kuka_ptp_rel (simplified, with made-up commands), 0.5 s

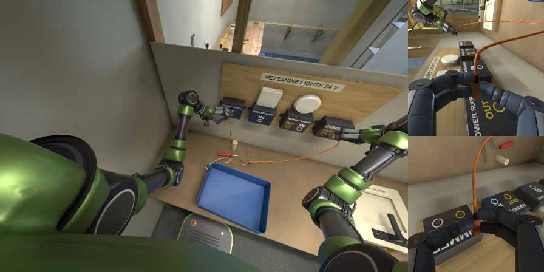R joints 32 37 101 2 -110 -114, 621 -457 435, 41 45 -79, -14 89 44, 3, tips 0 -11 127, 12 9 130, -12 10 131. L joints 2 24 102 39 -108 -66, 616 41 414, 19 -96 -21, 8 22 -97, 4, tips 0 11 126, 12 -10 129, -12 -11 130. Torso joints 745. Base. Camera 102 21 943, 56 17 -81, 29 -96 0

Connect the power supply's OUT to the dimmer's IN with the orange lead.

R: PTP_REL {A1 -1.55, A2 6.03, A3 -22.06, A4 -12.53, A5 5.94, A6 -8.58}
R: GRIP(0.0)
L: PTP_REL {A1 -1.69, A2 2.47, A3 -9.56, A4 -5.51, A5 1.76, A6 -8.00}
L: GRIP(0.0)
